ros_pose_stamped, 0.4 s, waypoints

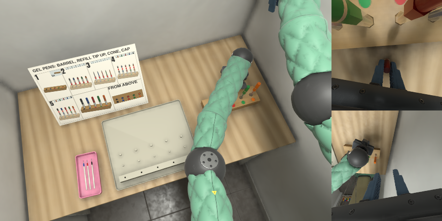R 993 -385 413, -30 -8 -95, 28 -96 -1, 30. L 929 -271 29, 0 0 -100, 39 92 0, 14. Base. Camera 534 220 1068, 34 -14 -93, -38 -92 0
right_pose: {position: {x: 0.9932, y: -0.3853, z: 0.4132}, orientation: {x: 0.978, y: 0.140, z: -0.155, w: 0.019}}
right_gripper: {position: 0.0296}
left_pose: {position: {x: 0.9291, y: -0.2713, z: 0.0294}, orientation: {x: -0.200, y: -0.980, z: 0.000, w: 0.001}}
left_gripper: {position: 0.0140}
base: {forward: 0.0000, left: 0.0000, turn_left: 0.000}

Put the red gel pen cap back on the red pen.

right_pose: {position: {x: 0.9934, y: -0.3848, z: 0.4134}, orientation: {x: 0.978, y: 0.140, z: -0.155, w: 0.019}}
left_pose: {position: {x: 0.8993, y: -0.2421, z: 0.1661}, orientation: {x: -0.199, y: -0.980, z: 0.000, w: 0.000}}
left_gripper: {position: 0.0000}
